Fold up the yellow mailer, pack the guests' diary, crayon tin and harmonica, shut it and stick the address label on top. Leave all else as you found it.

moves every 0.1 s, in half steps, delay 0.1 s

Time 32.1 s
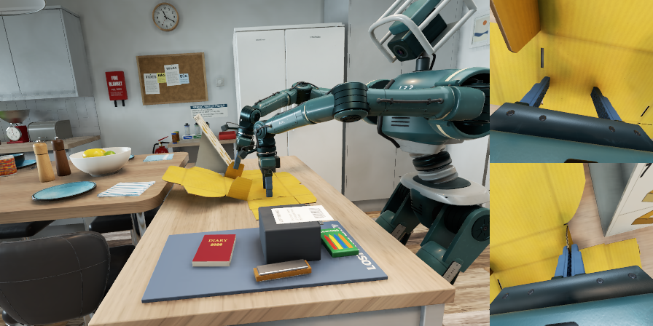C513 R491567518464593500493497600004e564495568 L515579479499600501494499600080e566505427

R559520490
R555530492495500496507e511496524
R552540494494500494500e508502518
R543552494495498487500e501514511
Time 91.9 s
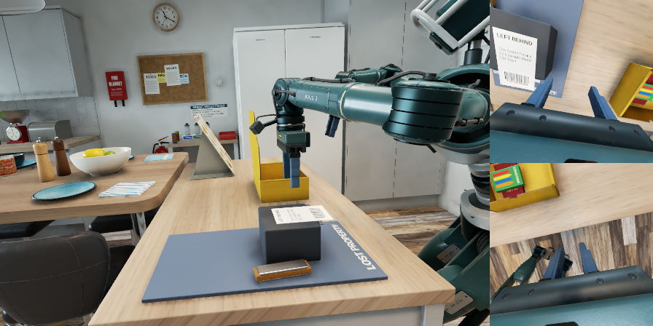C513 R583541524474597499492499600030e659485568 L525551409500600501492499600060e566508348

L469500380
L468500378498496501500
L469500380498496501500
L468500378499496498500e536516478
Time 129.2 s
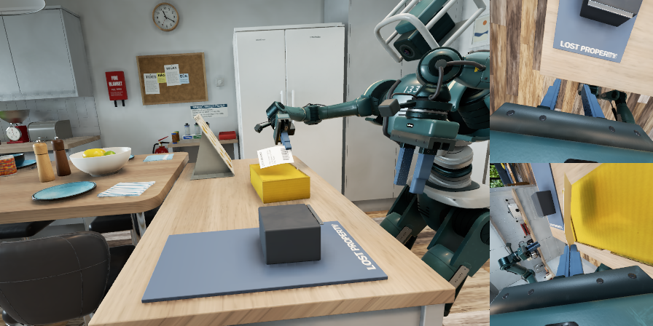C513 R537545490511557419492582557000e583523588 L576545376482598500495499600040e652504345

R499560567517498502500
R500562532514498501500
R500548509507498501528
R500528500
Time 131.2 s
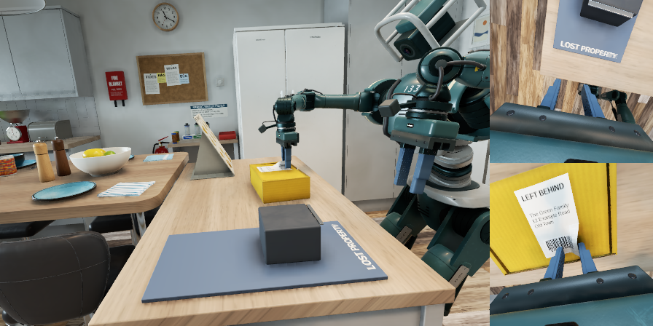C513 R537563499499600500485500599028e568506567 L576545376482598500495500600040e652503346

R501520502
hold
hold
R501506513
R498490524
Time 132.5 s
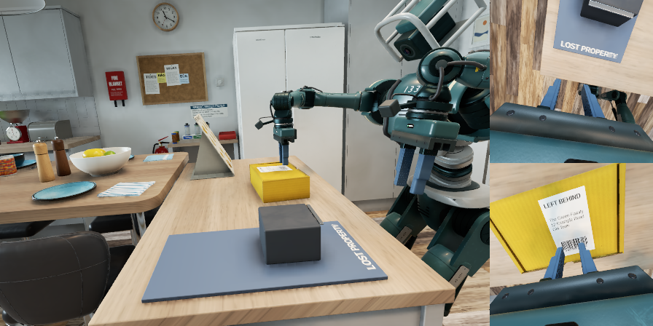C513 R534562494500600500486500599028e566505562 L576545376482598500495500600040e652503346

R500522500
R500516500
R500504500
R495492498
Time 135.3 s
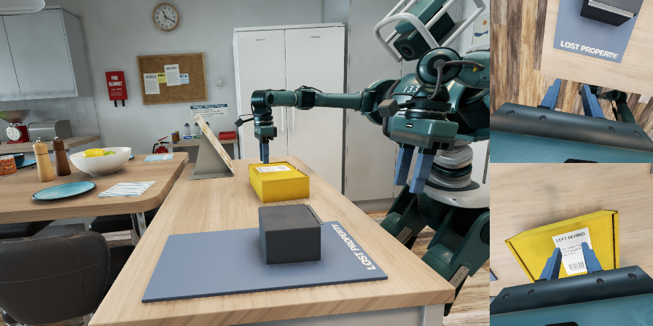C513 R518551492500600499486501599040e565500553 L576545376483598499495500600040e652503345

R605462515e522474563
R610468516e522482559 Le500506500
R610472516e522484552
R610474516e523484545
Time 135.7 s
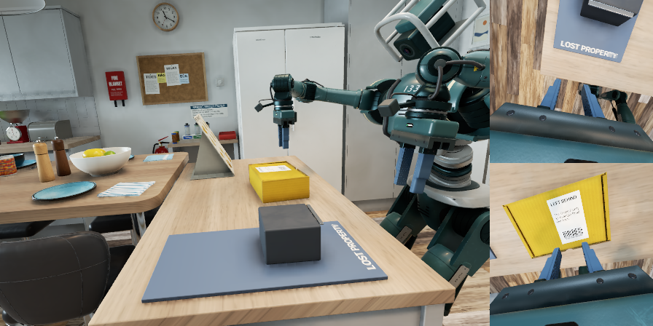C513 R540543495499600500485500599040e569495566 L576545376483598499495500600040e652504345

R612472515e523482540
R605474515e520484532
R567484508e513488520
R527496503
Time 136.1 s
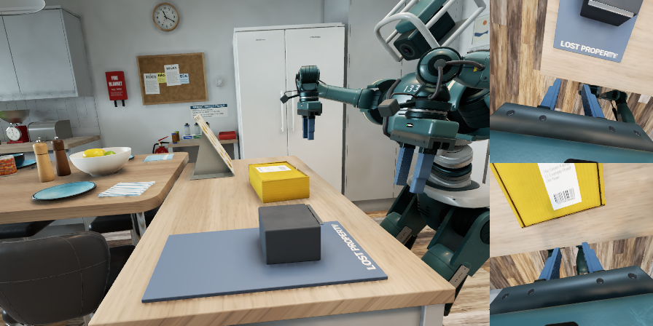C513 R561537498499600500485500599040e573492572 L576545376483598499495500600040e652504345

hold
hold
hold
hold
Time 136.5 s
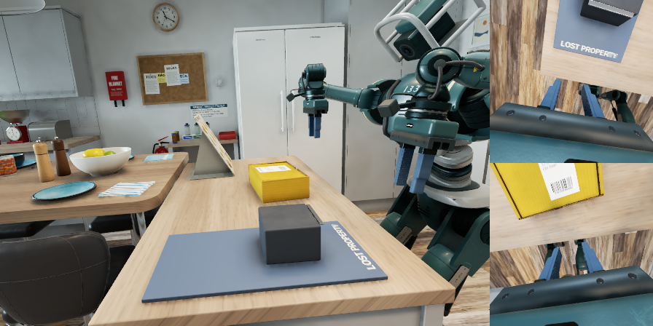C513 R562537499500600500486500599040e574491572 L576545376483598499495500600040e652504345

hold
R501500497
hold
hold
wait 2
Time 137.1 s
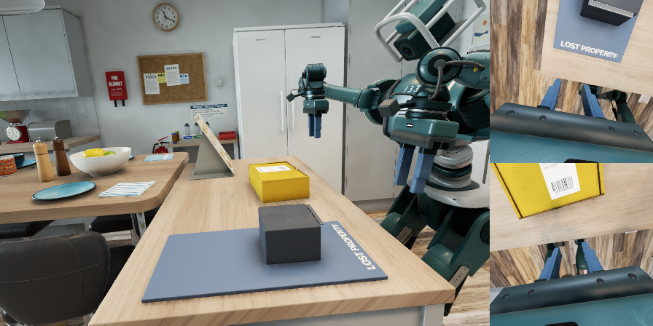C513 R562537498500600500486500599040e573491572 L576545376483598499495500600040e652504345

hold
hold
hold
hold
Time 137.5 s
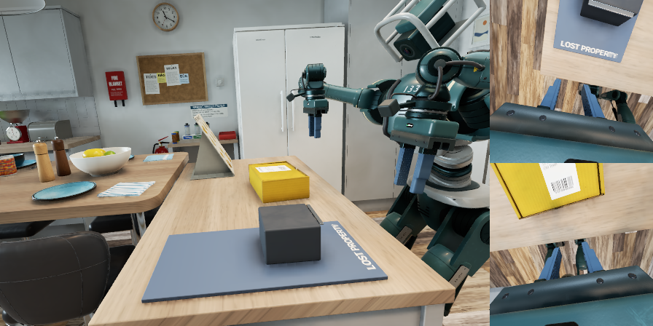C513 R562537498500600500485500599040e573491572 L576545376483599499495500600040e652504345

hold
hold
hold
hold
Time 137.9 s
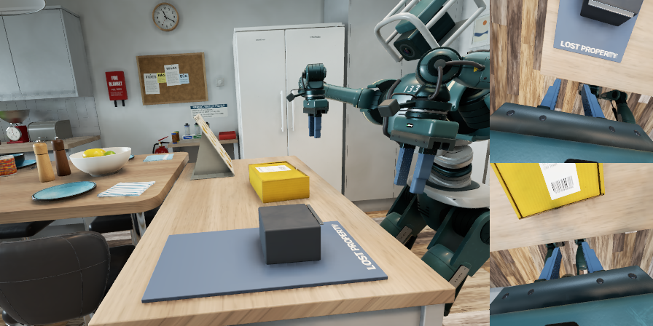C513 R562537498500600500485500599040e573491572 L576545376483599499495500600040e652504345

done
